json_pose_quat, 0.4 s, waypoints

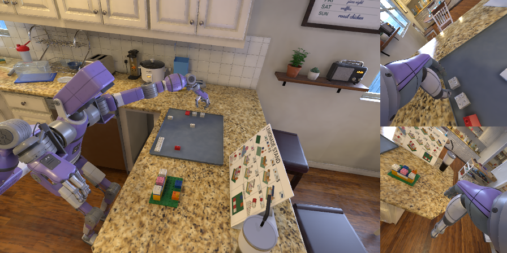R 382 -335 245, 0 0 -100, 100 0 0, 96, tips 15 -12 123, 21 106 124, 4 106 125, -13 107 122. L 601 619 81, -1 0 -100, -99 -16 1, 40, tips 15 -19 124, 23 -75 125, 7 -74 125, -10 -40 66. Base. Camera 811 -610 782, -18 79 -58, 96 27 8
{"right": {"position": [0.382, -0.335, 0.245], "rotation": [0.001, 0.707, 0.707, 0.000], "gripper": 0.096, "thumb": [0.015, -0.012, 0.123], "index": [0.021, 0.106, 0.124], "middle": [0.004, 0.106, 0.125], "ring": [-0.013, 0.107, 0.122]}, "left": {"position": [0.601, 0.619, 0.081], "rotation": [0.004, 0.762, -0.647, -0.006], "gripper": 0.040, "thumb": [0.015, -0.019, 0.124], "index": [0.023, -0.075, 0.125], "middle": [0.007, -0.074, 0.125], "ring": [-0.010, -0.040, 0.066]}, "base": [0.000, 0.000, 0.000]}

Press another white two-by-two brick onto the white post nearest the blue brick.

{"left": {"position": [0.609, 0.617, 0.073], "rotation": [-0.002, 0.759, -0.651, -0.003], "ring": [-0.010, -0.040, 0.065]}}
